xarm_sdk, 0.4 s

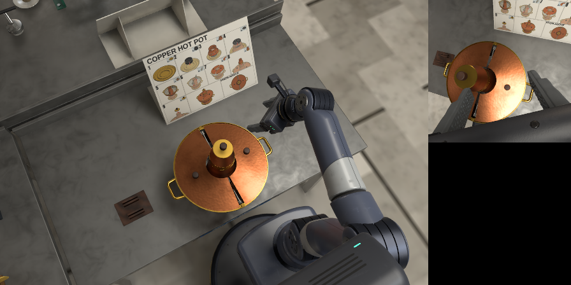R 408 -12 1200, 43 27 -86, 52 -86 -1, 79. Base. Camera 56 339 2195, 32 -19 -93, -45 -89 3
arm.set_servo_cartesian([408.0, -11.6, 1200.4, -179.6, -30.2, 31.0])
arm.set_gripper_position(609)
base.move(0.0, 0.0, 0.0)

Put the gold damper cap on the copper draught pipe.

arm.set_servo_cartesian([408.4, -13.4, 1200.3, -179.7, -30.1, 31.0])
base.move(0.0, 0.2, 0.0)
